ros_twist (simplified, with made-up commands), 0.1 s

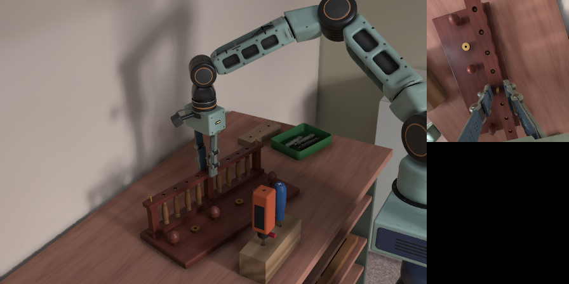R 589 40 136, 0 -1 -100, 97 -24 0, 28. Base. Camera -139 1143 938, 47 -74 -48, -85 -52 -4

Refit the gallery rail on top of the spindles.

twist: {linear: {x: 0.000, y: 0.000, z: 0.007}, angular: {x: 0.00, y: 0.00, z: 0.00}}
gripper: {position: 0.040}
cmd_vel: {linear: {x: 0.000, y: 0.000}, angular: {z: 0.00}}
